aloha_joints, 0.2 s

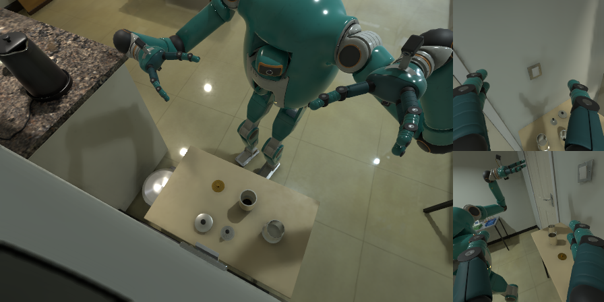R joints 49 37 1 98 121 -81 56, 452 -98 349, -10 99 -7, 97 9 -23, 126, tips 0 -75 146, 12 74 147, -12 74 147. L joints 26 75 45 138 -116 75 -69, 422 361 526, 99 -11 -7, -13 -95 -29, 126, tips 0 75 145, 12 -74 147, -12 -74 147. Torso joints 469. Base. Camera 724 360 835, -33 -33 -88, -68 73 -2
[0.454, 1.306, 0.786, 2.402, -2.021, 1.315, -1.205, 1.00, 0.000, 0.075, 0.145, 0.012, -0.074, 0.147, -0.012, -0.074, 0.147, 0.852, 0.646, 0.022, 1.714, 2.107, -1.415, 0.986, 1.00, 0.000, -0.075, 0.146, 0.012, 0.074, 0.147, -0.012, 0.074, 0.147, 0.469, 0.000, 0.000, 0.000]

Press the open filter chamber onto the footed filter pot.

[0.458, 1.312, 0.784, 2.398, -2.016, 1.317, -1.202, 1.00, 0.000, 0.075, 0.145, 0.012, -0.074, 0.147, -0.012, -0.074, 0.147, 0.854, 0.647, 0.022, 1.711, 2.107, -1.416, 0.986, 1.00, 0.000, -0.075, 0.146, 0.012, 0.074, 0.147, -0.012, 0.074, 0.147, 0.469, 0.001, 0.000, 0.002]
